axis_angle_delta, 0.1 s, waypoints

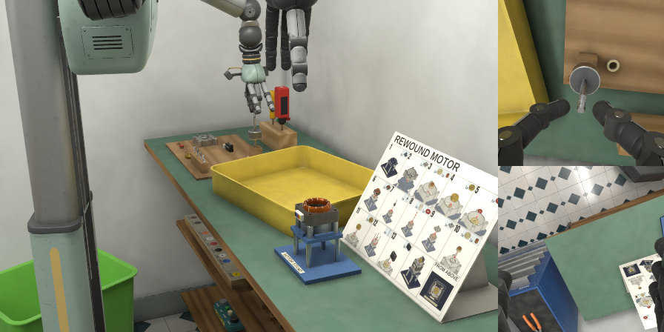R 362 -559 1349, 0 0 -100, 0 100 0, 126, tips 0 -75 145, 23 74 147, 0 74 147, -23 74 147. L 389 616 1001, 3 -7 -100, -28 96 -7, 20, tips 0 20 145, 23 -102 130, 0 -18 147, -23 -102 130. Base. Camera 242 -1492 1528, 6 94 -32, 100 -7 -3

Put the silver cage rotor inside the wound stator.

right position: 0.0 0.0 0.0
left position: 0.0 0.0 -2.0; rotation: 0.34 -0.91 -0.22 0.1; gripper: 2.1; thumb: 0.0 0.1 0.0; index: 0.0 -0.1 -0.1; middle: 0.0 0.0 0.0; ring: 0.0 -0.2 -0.1
base: 0.0 0.0 -0.1
